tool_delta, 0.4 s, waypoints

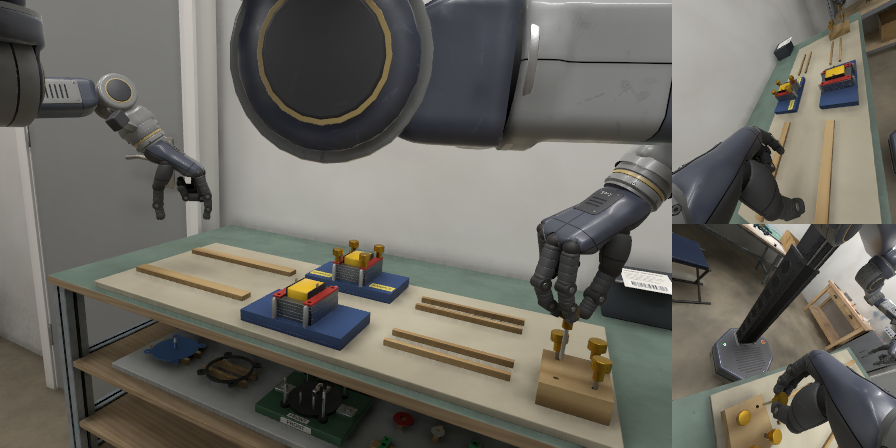R 276 194 460, -2 100 5, -98 -1 -21, 11, tips 16 31 124, 23 54 125, 6 59 125, -10 42 56, -22 42 51. L -283 184 821, 0 100 0, -98 0 -21, 46, tips 15 -5 125, 15 -88 126, 7 -43 74, -10 -40 66, -22 -39 60. Base. Camera 329, 1 23 97, 100 -4 0

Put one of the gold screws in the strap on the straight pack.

R409578469501502542489t499515495i499495498m500491496r500501500l500500500 L500500500500500500499t500500500i500500500m500500499r500500499l500500500 B500500500
